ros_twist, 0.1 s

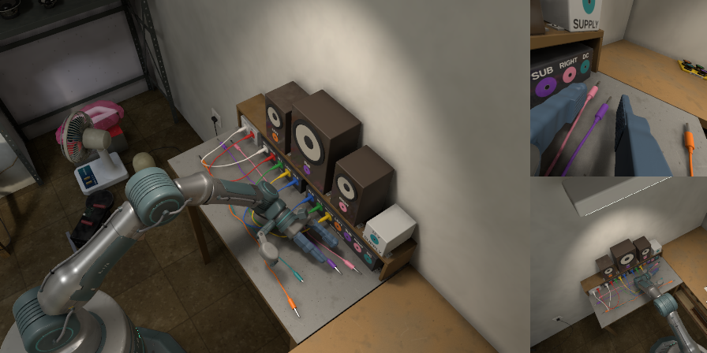R 758 1 55, 49 -79 -37, -85 -53 0, 47. Base. Camera 456 -517 1167, 16 60 -78, 95 -30 -3

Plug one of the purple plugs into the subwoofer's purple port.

twist: {linear: {x: 0.020, y: -0.012, z: -0.013}, angular: {x: -0.04, y: 0.07, z: 0.03}}
gripper: {position: 0.026}
cmd_vel: {linear: {x: 0.000, y: 0.000}, angular: {z: 0.00}}
